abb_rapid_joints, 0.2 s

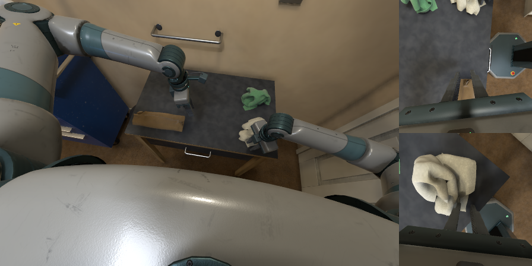R joints 41 49 -78 130 46 -86 141, 398 -209 776, 8 5 -100, -89 -44 -9, 28. L joints 84 37 -104 126 74 -69 11, 470 101 912, 3 -17 -99, -99 -17 0, 30. Torso joints 769. Base. Camera 115 9 1471, 41 6 -91, 15 -99 0
T_ROB_R: MoveAbsJ [40.9,49.2,-77.7,129.6,45.7,-85.8,140.6], vmax, fine, tool0;
T_ROB_R: g_MoveTo 27.9;
T_ROB_L: MoveAbsJ [84.3,37.3,-103.6,125.8,73.8,-69.4,10.9], vmax, fine, tool0;
T_ROB_L: g_MoveTo 30.2;
Set_torso [768.6];
Set_base [0.0,0.0,0.0];

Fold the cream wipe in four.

T_ROB_R: MoveAbsJ [40.6,49.1,-77.8,129.3,45.3,-85.5,140.5], vmax, fine, tool0;
Set_base [-0.2,0.0,0.0];
